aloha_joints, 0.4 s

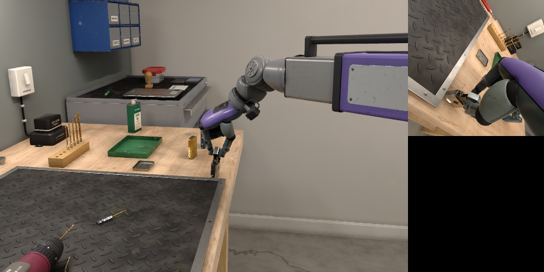R joints 93 87 102 -159 52 122, 61 -690 63, -20 -18 -96, 67 -74 0, 0, tips 19 34 122, 16 60 122, 7 33 70, -8 28 64, -17 31 57. Torso joints 678. Camera 616 25 368, -56 -78 -28, -81 59 0
[1.629, 1.516, 0.102, -2.783, 0.908, 2.129, 0.00, 0.019, 0.034, 0.122, 0.016, 0.060, 0.122, 0.007, 0.033, 0.070, -0.008, 0.028, 0.064, -0.017, 0.031, 0.057, 0.678]

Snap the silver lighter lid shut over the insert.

[1.616, 1.484, 0.096, -2.783, 0.875, 2.131, 0.01, 0.018, 0.044, 0.119, 0.017, 0.053, 0.120, 0.007, 0.033, 0.070, -0.009, 0.029, 0.063, -0.017, 0.031, 0.058, 0.678]
